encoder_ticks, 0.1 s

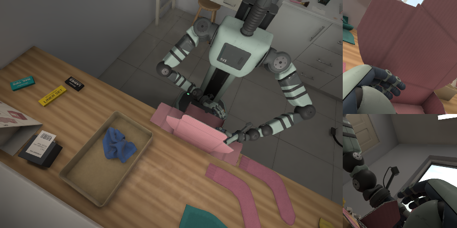R joints 54 26 52 112 -67 2 -141, 354 93 799, 48 79 -39, 21 33 92, 76, tips 14 -7 104, 18 82 105, 3 81 105, -11 82 102. L joints 44 63 105 108 -7 -14 -30, 485 101 838, -5 -99 -9, -100 5 5, 44, tips 13 -11 105, 18 -67 105, 4 -67 105, -11 -72 102. Torso joints 624. Base. Camera 915 -48 1664, -44 -11 -89, -45 88 11
2665,2343,2638,3323,1284,2068,446,76,14,-7,104,18,82,105,3,81,105,-11,82,102,2546,2762,3244,3275,1970,1893,1704,44,13,-11,105,18,-67,105,4,-67,105,-11,-72,102,624,0,0,2048

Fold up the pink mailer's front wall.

2694,2350,2643,3348,1299,2095,450,64,12,-4,104,18,84,105,3,84,105,-11,84,102,2541,2757,3240,3263,1975,1887,1718,43,13,-11,105,18,-67,105,4,-68,105,-15,-71,102,623,0,0,2048
